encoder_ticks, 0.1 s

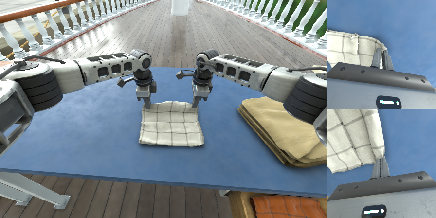R joints 79 17 -88 54 -96 80 -52, 578 -119 843, 2 5 -100, 100 0 2, 1. L joints 82 14 -94 55 88 -77 -49, 570 87 842, 3 -5 -100, 100 -1 3, 8. Torso joints 392. Base. Head 2 45. Camera 121 3 1267, 71 3 -71, 4 -100 0
2948,2237,1042,2664,952,2957,1453,1,2978,2202,973,2675,3051,1170,1496,8,392,0,0,2048,2071,2561

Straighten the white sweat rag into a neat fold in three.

2954,2252,1044,2697,954,2966,1470,0,2981,2217,983,2708,3046,1158,1513,8,393,0,0,2048,2071,2561
